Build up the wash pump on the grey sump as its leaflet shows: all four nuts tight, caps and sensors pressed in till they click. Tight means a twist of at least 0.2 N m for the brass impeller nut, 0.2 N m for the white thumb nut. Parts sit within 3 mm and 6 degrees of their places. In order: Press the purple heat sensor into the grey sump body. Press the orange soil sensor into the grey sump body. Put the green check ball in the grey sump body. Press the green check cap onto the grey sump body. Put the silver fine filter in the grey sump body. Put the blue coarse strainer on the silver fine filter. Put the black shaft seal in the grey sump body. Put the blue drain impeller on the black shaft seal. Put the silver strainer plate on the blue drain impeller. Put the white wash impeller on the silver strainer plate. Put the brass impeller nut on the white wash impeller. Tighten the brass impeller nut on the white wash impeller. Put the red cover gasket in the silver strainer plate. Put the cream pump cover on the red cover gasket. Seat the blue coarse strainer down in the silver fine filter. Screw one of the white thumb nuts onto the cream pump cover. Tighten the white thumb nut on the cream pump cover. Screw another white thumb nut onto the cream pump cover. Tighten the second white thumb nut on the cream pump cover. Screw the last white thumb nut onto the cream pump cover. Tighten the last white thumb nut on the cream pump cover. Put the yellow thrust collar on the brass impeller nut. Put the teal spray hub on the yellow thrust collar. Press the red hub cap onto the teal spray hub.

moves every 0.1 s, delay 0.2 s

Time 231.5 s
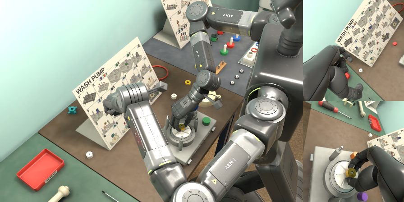C547 R534752454500600500407500463017t514530624i524562625m506562625r490543556l478541550e553682539 L482697417500600500549500413041t515492617i515415618m506457574r490460566l479461559e525667328

R501499500500510500500
Rt510529489i497486495
hold
hold
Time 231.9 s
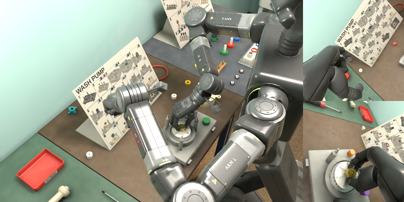C547 R534752454500600500402500478017t513530624i524562625m506562625r490543556l478541550e552685537 L482697417500600500549500413041t515492617i515415618m506457574r490460566l479461559e525667328

R501499501500506500500
R501499501500512500500e496507490
R501499501500515500500
R502499500500515500500t511529488
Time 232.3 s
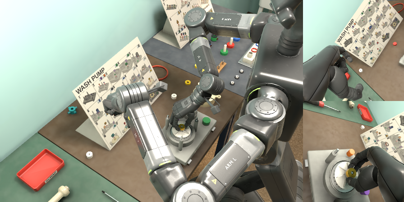C547 R534752454500600499402500483017t513530624i524562625m506562625r490543556l478541550e551686535 L482697417500600500549500413041t515492617i515415618m506457574r490460566l479461559e525667328

R502499501500510500500
hold
hold
Rt513529488
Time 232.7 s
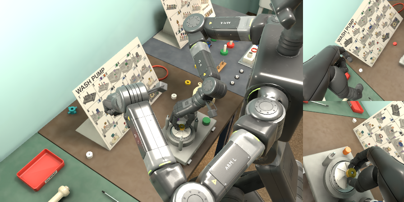C547 R534752454500600499400500498017t512530624i524562625m506562625r490543556l478541550e551689532 L481697417500600500549500413041t515492617i515415618m506457574r490460566l479461559e524667328

hold
R501499500500504500500
R501499500500510500500
R501499500500514500500
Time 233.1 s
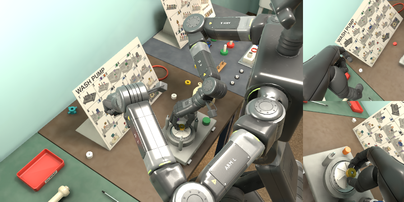C547 R534752454500600500400500499017t513530624i524562625m506562625r490543556l478541550e551690532 L481697418500600500549500413041t515492617i515415618m506457574r490460566l479461559e524667328

R501499500500516500500e496510485
R502499500500513500500
hold
hold
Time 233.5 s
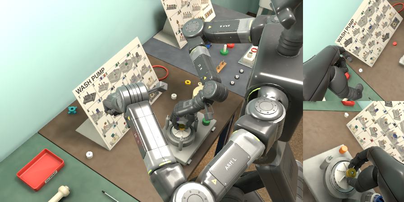C547 R534752453500600499402500518017t518530624i524562625m506563626r490543556l478541550e550693527 L482697417500600500549500413041t515492617i515415618m506457574r490460566l479461559e524667328

Rt506528489m499483492
Rt495521492i498487495m499482491
R504499503500504500500t489514494i499490496m499486493
R506499503500509500500t489505498m499488494
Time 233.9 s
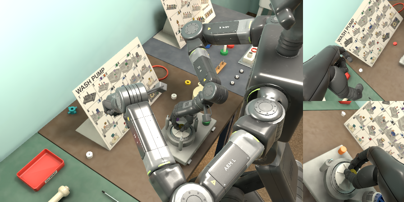C547 R533752453499600499402500520000t530551617i523558624m506559624r490543556l478541550e549694527 L481697417500600500549500413041t515492617i515415618m506457574r490460566l479461559e524667328

R506499503501513499500t489508497i499489496m499486494
R506499503501514499500m500485494
R506499503500512499500
Rt490509496i497489496m500483493
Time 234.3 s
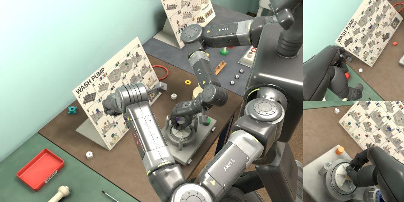C547 R533752453499600499406500535000t529551617i524557624m505560625r490543556l478541550e549697523 L481697417500600500549500413041t515492617i515415618m506457574r490460566l479461559e524667328

Rt490510496i497488496m499482492
hold
Rt490510496m498482492
R507499502t492507497i499489496m498484493r500500501l500500501
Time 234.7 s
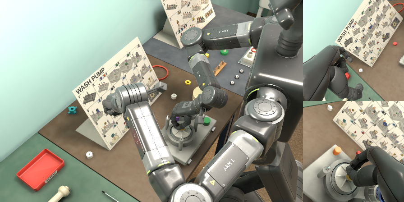C547 R533751453499600499408500540000t529551618i523557625m508559626r490543556l478541550e550699522 L481697417500600500549500413041t515492617i515415618m506457574r490460566l479461559e524667328

R507495502t490497502i500495498m499491496r500499502l501499503
R507491502t488485506i500501500m500499498r500498505l501498507
R507487502t487481507i500503501m499501499r500498508l500498505
R507488501t485477506i500505500m499503498l500499503
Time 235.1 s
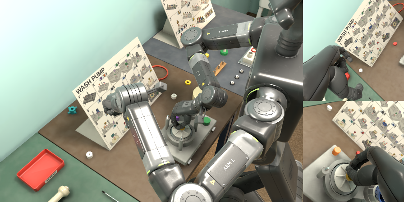C547 R533750453499600499408500540000t529550619i524558625m507560627r490542558l479540554e549698522 L481697417500600500549500413041t515492617i515415618m506457574r490460566l479461559e524667328

R503492500t491479502i500510500m499510499r500499505l500500502e496493497
Rt497486500i500512500m499512500r500500502e497495497
Rt500493499m500508500r500500501l500500502
Rt501498500m500503500
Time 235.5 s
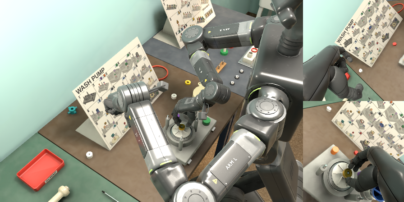C547 R535747454500600499408500540030t514524624i524568625m506569625r490540566l478539558e549696522 L482697418500600500549500413041t515492617i515415618m506457574r490460566l479461559e525667328

hold
Rl501500501
hold
hold
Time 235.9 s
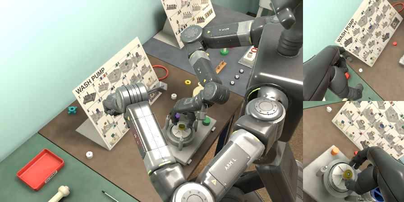C547 R535747453500600499408500540036t515521624i524572625m506572625r490541566l478539559e549696522 L482697417500600500549500413041t515492617i515415618m506457574r490460566l479461559e524667328

R501499501
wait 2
R501499501500484500500
R501499501501468500500
R501499502500458501500e506468535
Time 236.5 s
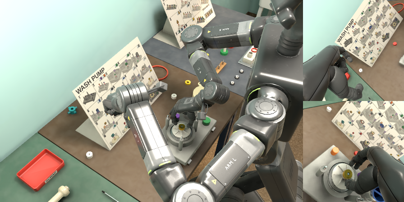C547 R535747453500600499406501534036t515521624i524572625m506572625r490541566l479539560e549695524 L482697417500600500549500413041t515492617i515415618m506457574r490460566l479461559e524667328

R501500501500458500500
R501499501500457500500
R501499500500458500500e512469530
R501499501499458500500
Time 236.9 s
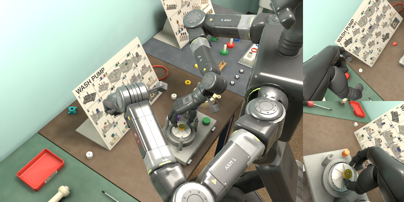C547 R535747454500600501403501477036t515522624i524572625m506572625r490541566l479539560e552683537 L482697418500600500549500413041t515492617i515415618m506457574r490460566l479461559e524667328

R501499501499458500500e508462518
R501499501499458500500
R500500500499460500500
R500504500499474500500
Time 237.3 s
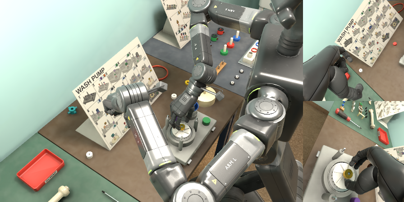C547 R535747454500600501432501427036t515522624i524572625m506572625r490541566l479539560e555668544 L482697417500600500549500413041t515492617i515415618m506457574r490460566l479461559e525668328

R500508501
R502510501e497506498
R501508501t500503500i500497500m500498500
R501505501t500505500i500495500m500496500
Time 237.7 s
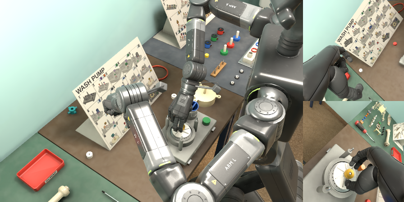C547 R534750454500600500450500413036t515522624i524572625m506572625r490541566l479539560e553663543 L481697417500600500549500413041t515492617i515415618m506457574r490460566l479461559e524668328

Rt500505500i500495500m500496500
Rt500505500i500495500m500496500
Rt500504500i500495500m500496500
Rt500504500i500495500m500496500
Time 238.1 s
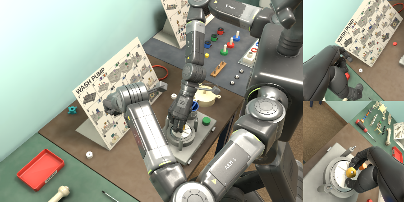C547 R534752454500600500450500413025t515527624i524566625m506567625r490541566l479539560e553664543 L482697418500600500549500413041t515492617i515415618m506457574r490460566l479461559e524667328

Rt500499500i500499500m500496501
Rt500499500m500496501
Rt500502500i500498500m501500500
Rt501513497i499492498m500496497r500500499l500500499
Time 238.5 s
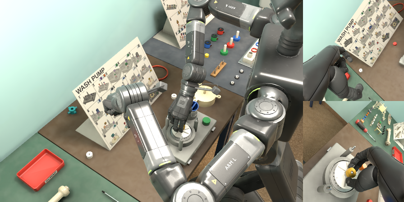C547 R534752454500600500450500413022t515527625i524565626m506563626r490541566l479539560e553664543 L481697417500600500549500413041t515492617i515415618m506457574r490460566l479461559e525667328

Rt502522493i498488496m500491495r500500497l500500497
Rt502522493i498487496m499490496
R501499500500505500500t502522493i498487496m499490496r500500497l501500497
R501499500500511500500t502522492i498486496r500500497l501501498
R501499501500514501500t503523492m500490496l501501498
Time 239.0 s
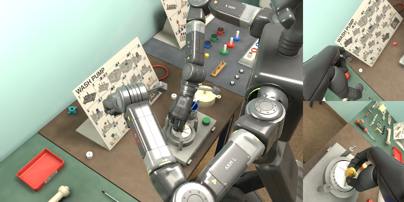C547 R534752454500600500450500413018t515530624i524564626m506563625r490540563l479539557e554665543 L481697417500600500549500413041t515492617i515415618m506457574r490460566l479461559e524667328

R501499501500515501500t504524492r500500497l500500498
R501499501500515500500t504524491l500500498
R501499501500515500500t505524491i497486495m500489495r500500497l500500498
R501499501500515500500t507527490i497485495m499488495l500501498
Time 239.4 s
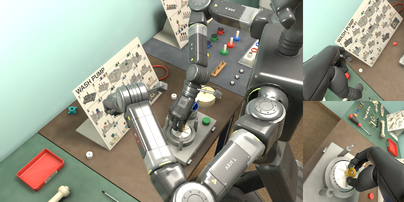C547 R534752454500600500434500425017t513530624i525563626m506562625r491540560l479540554e556674545 L482697418500600500549500413041t515492617i515415618m506457574r490460566l479461559e524667328

R501499501500514500500t508529489i497484494m499486494r499501498
R500499501500509500500t510528489l500501499
R500499501500504501500l500501499
Rt512528488r500501499
